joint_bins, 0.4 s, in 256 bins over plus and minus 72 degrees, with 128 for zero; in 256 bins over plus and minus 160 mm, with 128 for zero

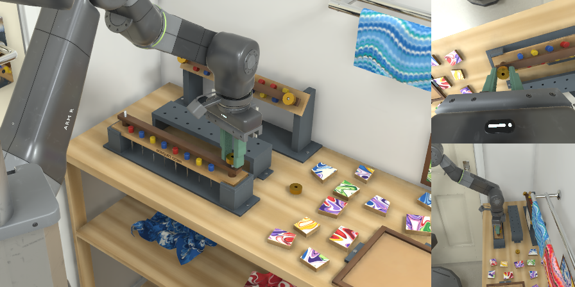R joints 61 45 78 0 57 -166, 269 -508 109, 0 0 -100, 97 26 0, 24. Torso joints 394. Camera -747 37 944, 73 -37 -57, -44 -90 1

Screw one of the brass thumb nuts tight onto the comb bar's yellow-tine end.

128 129 128 128 127 140 0 128
